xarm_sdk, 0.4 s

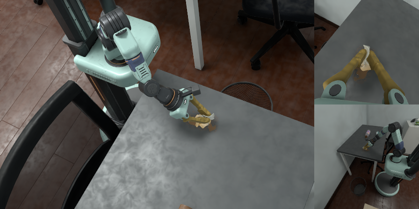R 438 -101 790, 68 18 -71, 26 -97 0, 3. Camera 718 -563 1929, -34 34 -88, 87 47 -16
arm.set_servo_cartesian([437.5, -101.3, 790.0, -179.7, -44.6, 14.8])
arm.set_gripper_position(25)

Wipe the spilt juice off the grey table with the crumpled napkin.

arm.set_servo_cartesian([487.7, -96.7, 773.1, -179.8, -44.9, 14.7])
arm.set_gripper_position(43)
